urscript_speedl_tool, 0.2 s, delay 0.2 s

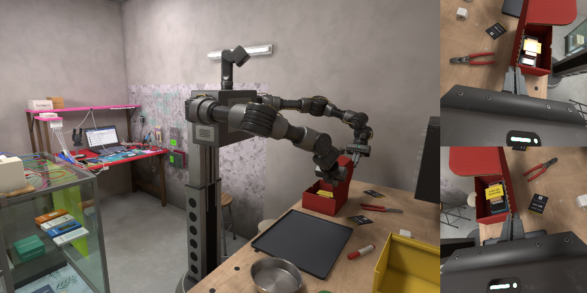R 484 391 996, 46 71 54, 76 0 -65, 2. L 701 390 1254, -45 71 -54, -77 0 64, 2. Base. Camera 571, 0 23 97, 100 0 0

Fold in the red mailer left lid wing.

speedl(in_tool([0.000, -0.035, -0.002, -0.48, 0.01, 0.48]), a=5) # right
rq_move(254) # right
speedl(in_tool([0.004, 0.042, 0.004, 0.47, 0.00, -0.49]), a=5) # left
rq_move(254) # left
set_base([0.000, 0.000, 0.00])
